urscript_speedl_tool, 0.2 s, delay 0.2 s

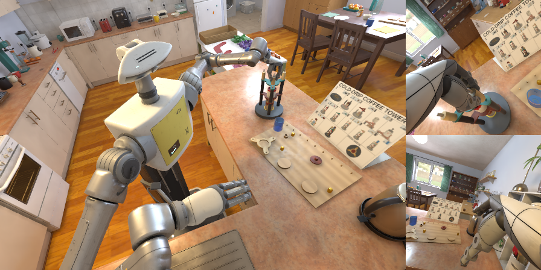R -1 511 259, 44 77 46, 85 -52 5, 104, tips 9 -10 133, 25 112 135, 7 113 135, -11 113 131. L 349 616 1033, 1 100 0, -96 1 -29, 13, tips 16 -35 134, 26 -64 135, 6 -65 135, -11 -46 60. Base. Camera 927, -9 71 70, 99 13 0

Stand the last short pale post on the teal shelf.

speedl(in_tool([0.000, 0.000, 0.000, 0.00, 0.00, 0.00]), a=5) # right
rq_move(0) # right
set_thumb([0.000, 0.000, 0.000]) # right
set_index([0.000, 0.000, 0.000]) # right
set_middle([0.000, 0.000, 0.000]) # right
set_ring([0.000, 0.000, 0.000]) # right
speedl(in_tool([0.001, 0.004, 0.003, 0.00, 0.00, 0.00]), a=5) # left
rq_move(255) # left
set_thumb([0.000, 0.011, 0.005]) # left
set_index([0.004, -0.010, 0.005]) # left
set_middle([0.001, -0.006, 0.006]) # left
set_ring([0.000, 0.000, 0.000]) # left
set_base([0.000, 0.000, 0.00])
